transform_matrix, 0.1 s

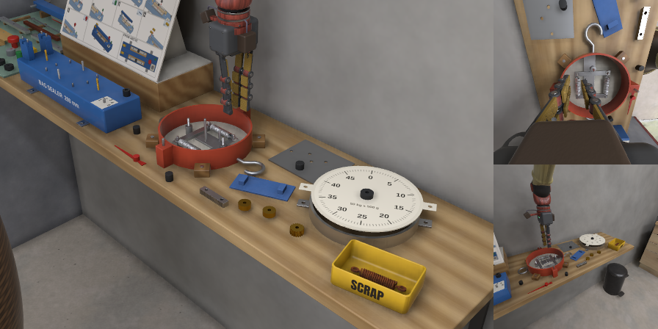R 722 -134 99, 0 0 -100, -98 18 0, 24. Camera -236 -845 723, 68 48 -55, 58 -82 0
matrix: -0.178 -0.984 0.000 0.722 -0.984 0.178 0.005 -0.134 -0.005 0.001 -1.000 0.099; gripper: 0.024

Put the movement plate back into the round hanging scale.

matrix: -0.179 -0.984 -0.004 0.720 -0.984 0.179 0.004 -0.187 -0.003 0.004 -1.000 0.102; gripper: 0.027
